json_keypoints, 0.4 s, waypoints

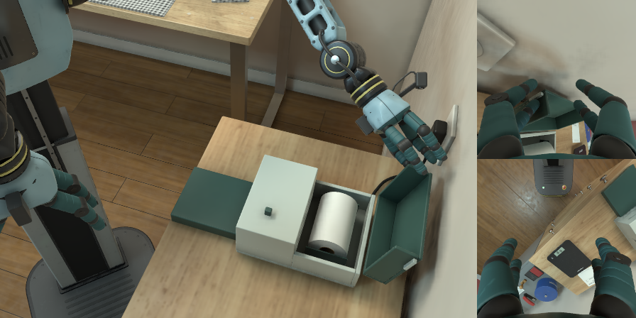R 410 32 288, 0 0 -100, 0 100 0, 112, tips 19 -66 131, 19 66 131, -19 66 131, -19 -66 131. L 481 614 183, 91 20 -37, 42 -42 81, 55, tips 19 36 131, 19 -36 131, -19 -35 131, -19 36 131. Camera 800 113 818, -56 28 -78, 44 90 0
{"right": {"points": [410.2, 32.7, 407.7, 410.1, -33.4, 287.8, 410.0, 98.3, 287.5], "thumb": [18.6, -65.8, 131.2], "index": [18.6, 65.7, 131.2], "middle": [-18.6, 65.7, 131.2], "ring": [-18.6, -65.7, 131.2]}, "left": {"points": [371.7, 590.0, 227.4, 496.5, 598.4, 213.7, 464.9, 629.9, 153.0], "thumb": [18.6, 35.9, 130.8], "index": [18.6, -35.7, 130.9], "middle": [-18.6, -35.4, 131.0], "ring": [-18.6, 35.8, 130.9]}}

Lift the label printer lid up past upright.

{"right": {"points": [410.6, 32.0, 407.3, 410.5, -33.9, 287.3, 410.5, 97.8, 287.2]}, "left": {"points": [375.5, 590.6, 226.5, 500.4, 599.2, 213.7, 468.8, 630.9, 152.3], "thumb": [18.6, 35.5, 131.0], "index": [18.6, -36.2, 130.9], "middle": [-18.6, -28.6, 130.3], "ring": [-18.6, 36.3, 130.9]}}
